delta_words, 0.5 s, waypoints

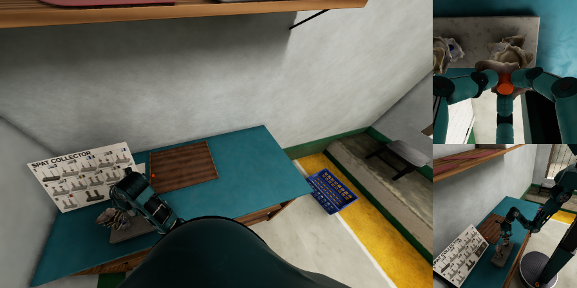R -317 610 191, -6 100 3, 97 7 -24, 18, tips 0 -17 151, 14 8 152, -16 9 151. Base. Camera 828, 0 77 64, 100 0 0

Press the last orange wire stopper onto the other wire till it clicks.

R left 3 up 51 away 12 open 5t500497501i502501501m499501500 B500500500
